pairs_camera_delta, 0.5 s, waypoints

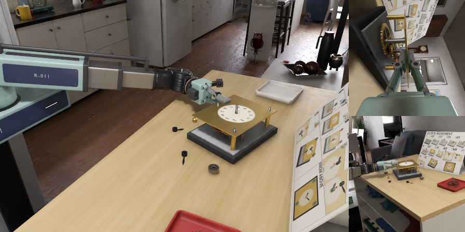R 153 -41 893, 58 38 -73, -3 -88 -48, 2. Base. Camera 489, -1 -87 -50

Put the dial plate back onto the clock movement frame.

position x=+0 y=+1 z=+0 rotation rx=-0.2 ry=-0.1 rz=-0.4 grip=+18 | base forward=+0 left=-1 turn_left=+0.0
